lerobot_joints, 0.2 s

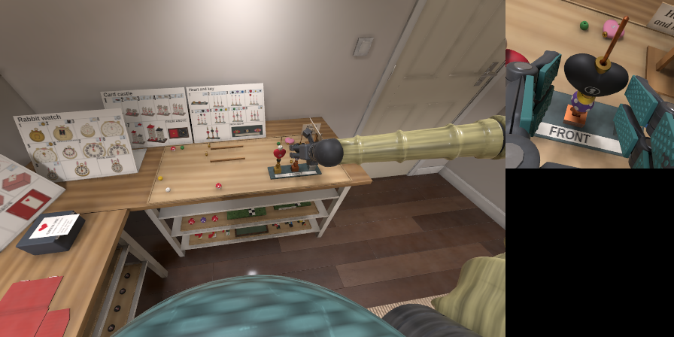R joints 126 63 41 134 32 55 93, 706 -286 154, 79 2 -61, 2 -100 -1, 63. Torso joints 576. Base. Head -7 45. Camera 131 -11 651, 70 -9 -71, -12 -99 0
{"j1.pos": 125.6, "j2.pos": 63.0, "j3.pos": 41.4, "j4.pos": 133.8, "j5.pos": 31.8, "j6.pos": 55.4, "j7.pos": 93.1, "grip.pos": 56, "t1.pos": 575.5, "forward.pos": 0.0, "left.pos": 0.0, "turn_left.pos": 0.0, "pan.pos": -7.0, "tilt.pos": 45.0}

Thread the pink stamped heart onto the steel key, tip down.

{"j1.pos": 126.9, "j2.pos": 63.8, "j3.pos": 41.1, "j4.pos": 134.9, "j5.pos": 32.9, "j6.pos": 56.0, "j7.pos": 92.3, "grip.pos": 56, "t1.pos": 575.6, "forward.pos": 0.1, "left.pos": 0.0, "turn_left.pos": 0.0, "pan.pos": -7.1, "tilt.pos": 45.0}
